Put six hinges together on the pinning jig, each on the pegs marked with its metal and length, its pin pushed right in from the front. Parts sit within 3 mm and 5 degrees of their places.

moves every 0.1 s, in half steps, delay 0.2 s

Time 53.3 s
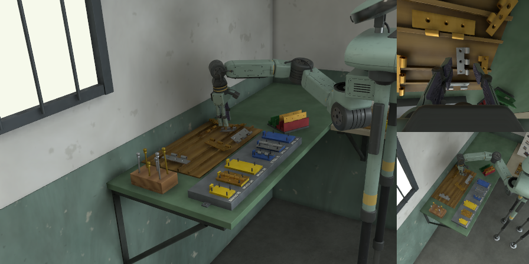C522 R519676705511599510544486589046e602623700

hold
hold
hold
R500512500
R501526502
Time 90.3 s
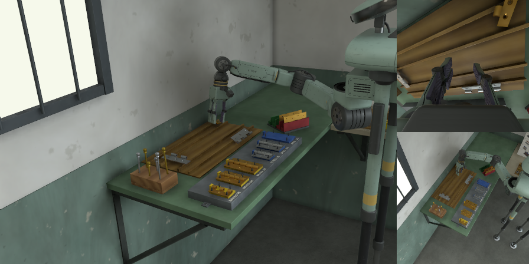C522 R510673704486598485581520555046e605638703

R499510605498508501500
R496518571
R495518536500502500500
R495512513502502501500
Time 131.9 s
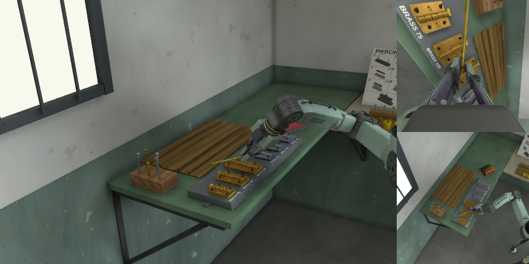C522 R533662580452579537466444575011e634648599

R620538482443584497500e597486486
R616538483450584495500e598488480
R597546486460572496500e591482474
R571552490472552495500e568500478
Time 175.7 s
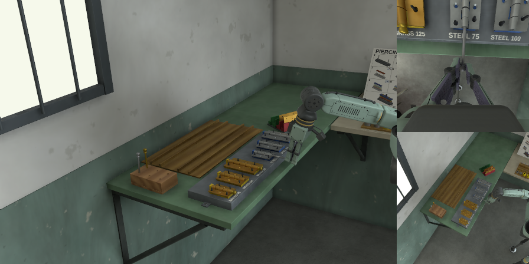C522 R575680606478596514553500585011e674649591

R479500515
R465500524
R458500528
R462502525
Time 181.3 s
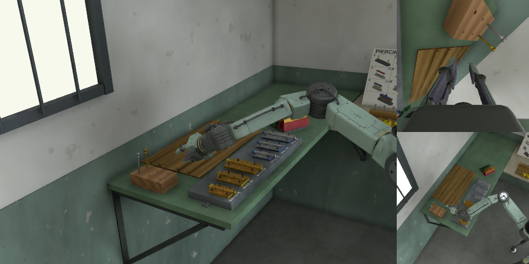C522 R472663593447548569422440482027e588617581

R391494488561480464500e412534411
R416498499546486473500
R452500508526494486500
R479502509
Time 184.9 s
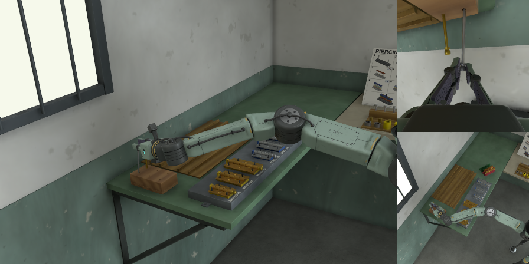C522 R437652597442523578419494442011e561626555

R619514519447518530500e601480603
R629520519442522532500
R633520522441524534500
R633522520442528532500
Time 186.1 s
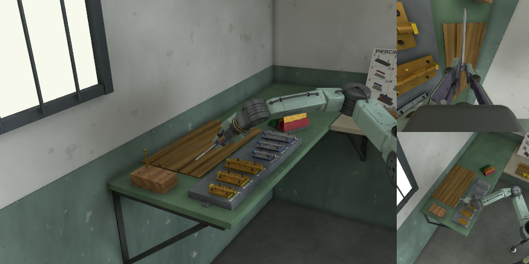C522 R514660607452568556446427543011e630625597

R631522522448548515500
R631522520451552514500
R633524520451554514500e605542484
R633522520452554510500e605540478
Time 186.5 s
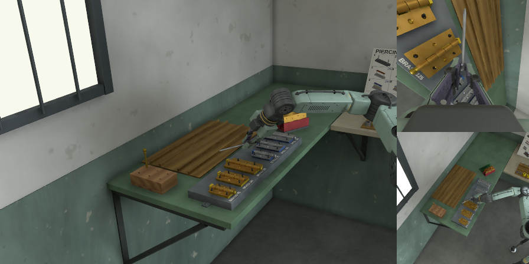C522 R540664611460580544475444579011e652634598

R633522522452556508500e598536472
R631522522455558507500e594518465
R629524519458558503500e591510460
R631524520458558502500e583514458
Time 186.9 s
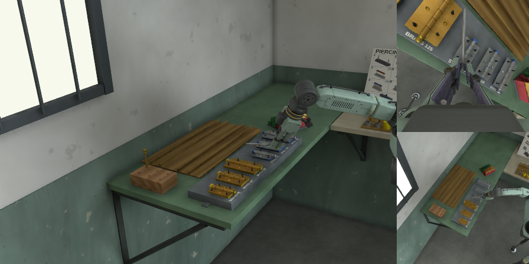C522 R564668614467589532507468595011e668640594

R623526520461556500500e570524460
R603536517468548498500e559522464
R574544511478534496500
R540538506488520497500
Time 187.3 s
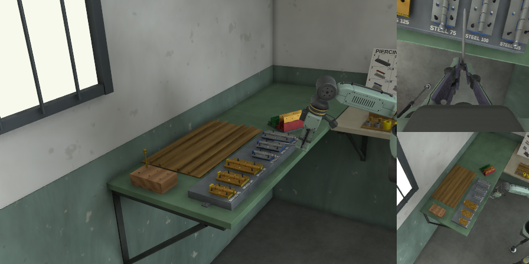C522 R589673618475595518544494589011e685643585

R515524504
R502512501
R500506500
hold
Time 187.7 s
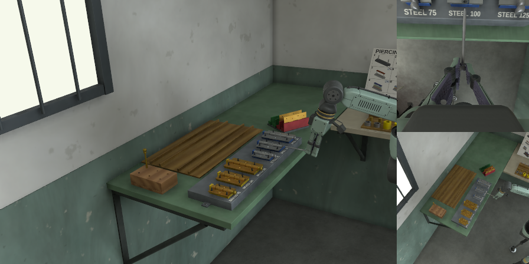C522 R597679619478597514555500584011e691647581

hold
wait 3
R492500508
R484500514500498500500
R479500515
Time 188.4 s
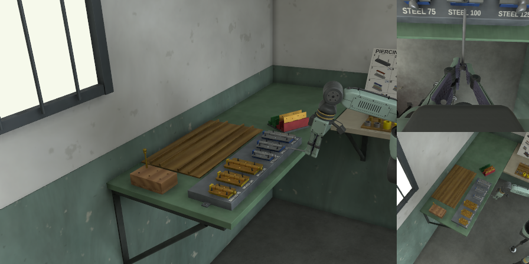C522 R597680619478597514555500584011e691648581

R482500512502498501500
R490500508
hold
hold
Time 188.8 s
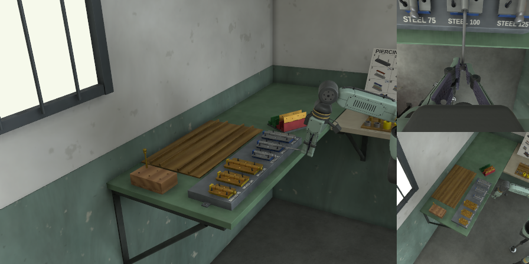C522 R593680622478597514554500584011e688647584

hold
R487500509
R478500515
R462500525
R453500531
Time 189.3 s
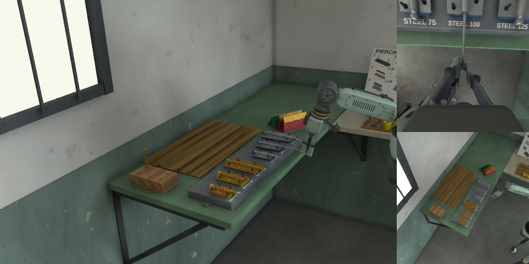C522 R592680622478597514553500585011e687647584

R447500536e452488527
R449500536e457486524
R457500530
R467502522
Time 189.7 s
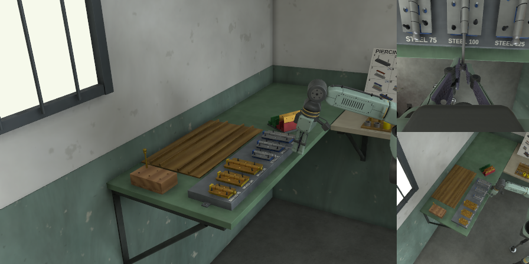C522 R584680628479597513553500585011e679646589

R480498513
hold
hold
hold
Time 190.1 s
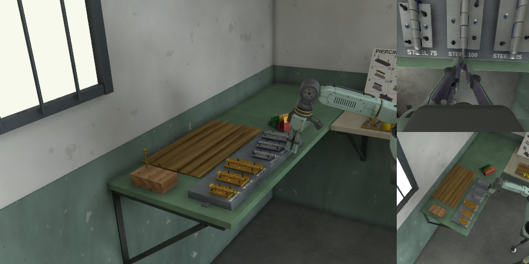C522 R580680631479597513553500585011e674645592

R495500503501500502510
R495500503501500502509
hold
R498500501
R505500495
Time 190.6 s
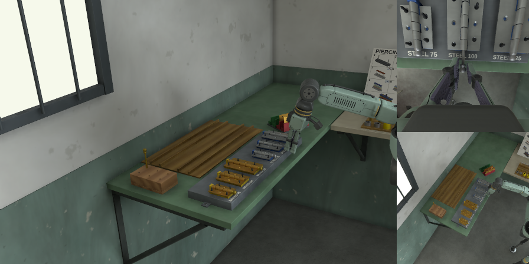C522 R579680631478597514553500585020e674645592

R516502488
R521502483
R518502480
R508502477
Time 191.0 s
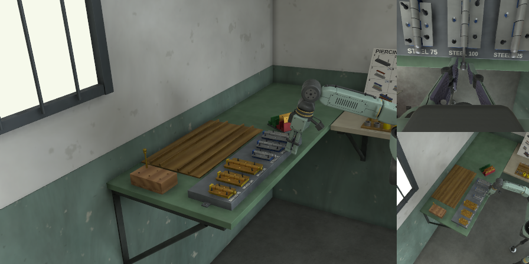C522 R581680630478597514553500585020e675645591

R497500479
R489500485
R487500493
R487500503
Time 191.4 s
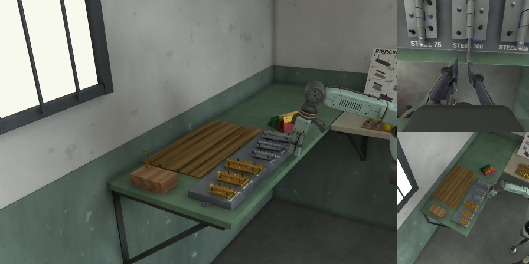C522 R582680626478596514553500585020e678646590

R485500511
R480500513e483490508
R475500516
R473500518
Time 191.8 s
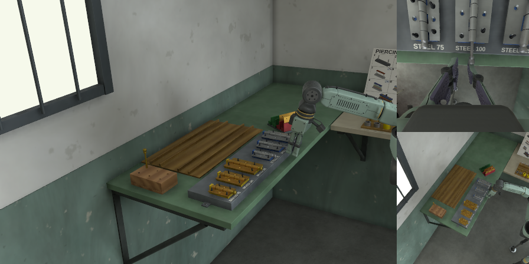C522 R580680626479597514554500584020e676646591

R475500518
R475500518
R475500516
R478500515
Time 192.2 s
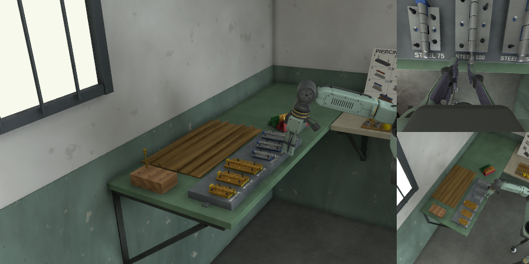C522 R576680628479597513554500584020e672645592

hold
R485500511
hold
hold
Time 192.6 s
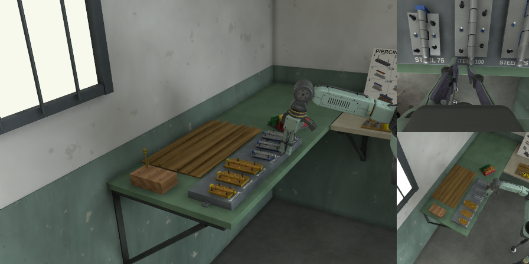C522 R574680630480597513554500584020e669644594

R495500503
R503498497
R505488495
R503476495503496503508
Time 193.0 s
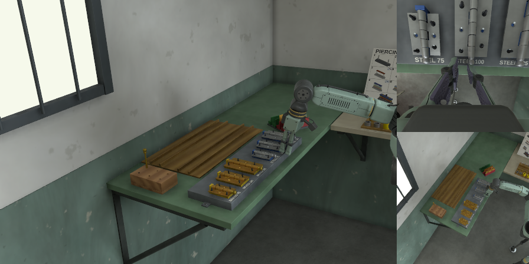C522 R574680629479597514554500584020e670645593

R487458488508488502500e496474501
R461448482516474500500
R422454474529454499500
R394472470540440498500
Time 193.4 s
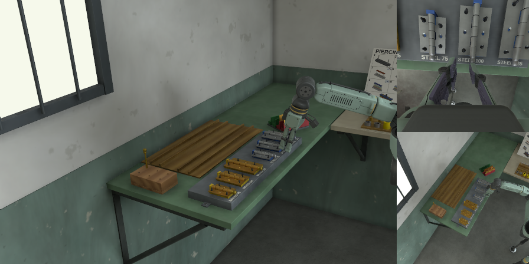C522 R573674628477596516549497587028e670643593

R377488466547434494500e431474519
R370488466552434491500e421464517
R367488463555434487500e410462514
R368490466555436486500e405466508
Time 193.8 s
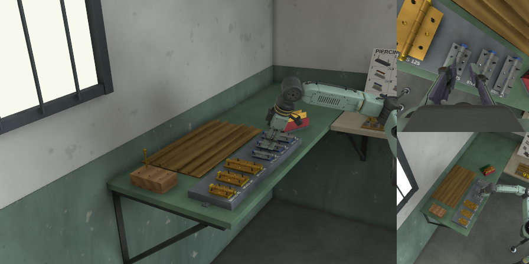C522 R548668621469589534504465594028e655635597

R372490467555438481500e402460501
R370488466557440478500
R370488466560444474500
R370490466561446472500
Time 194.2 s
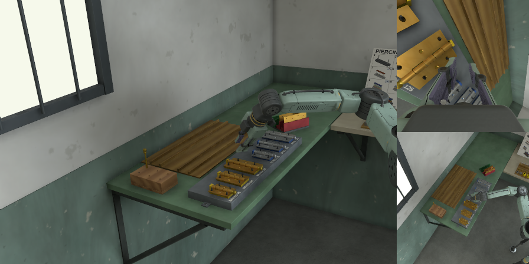C522 R525666615462579549465439571028e640629598

R372490469562450469500e379460466
R368488468562454467500e373462455
R366488467565456463500e370468443
R368490468564460461500e373480434
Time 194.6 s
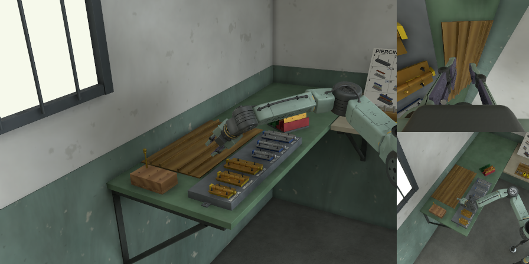C522 R499664608456563564433430523028e616621594

R372490469564464459500
R370488468567468456500
R374490469565472455500
R375490472564476455500
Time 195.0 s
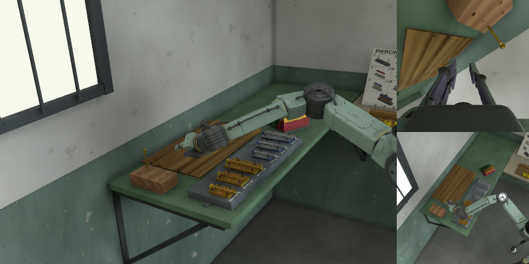C522 R471662602453544576415453474028e589617581

R395494483553484462500
R420498496538490473500
R455502507520494487500
R480502511
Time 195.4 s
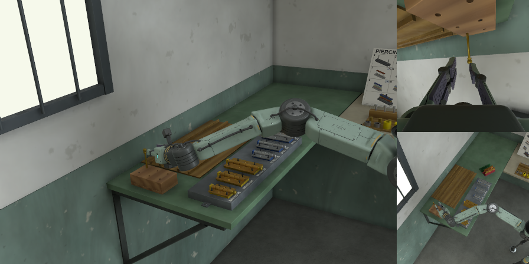C522 R448661597452526583413495451028e566623562

R496502509502498499500
hold
hold
hold
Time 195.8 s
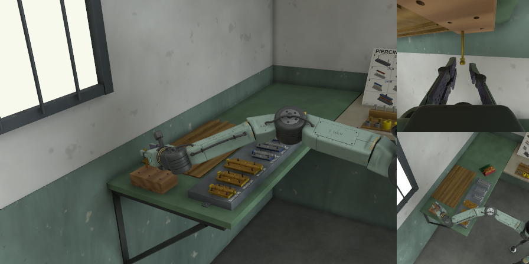C522 R444661598451524584414501449028e562627557

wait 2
R495504511501502502500
R491506520
R485508525
R486506523499500502500
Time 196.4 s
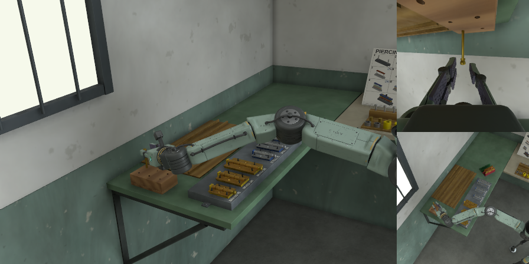C522 R443661599451523584414501450028e561629556

R489506518e494508490
R493504513
R496500507
hold
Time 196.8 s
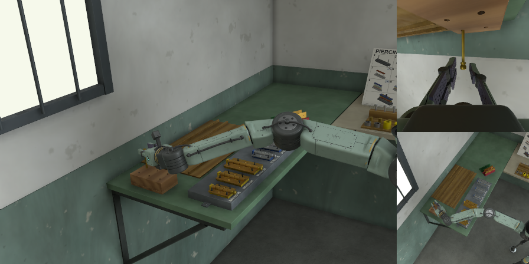C522 R441663604451522584414500450028e559631554

R499500502
R499500502500500500479
R500500500
hold
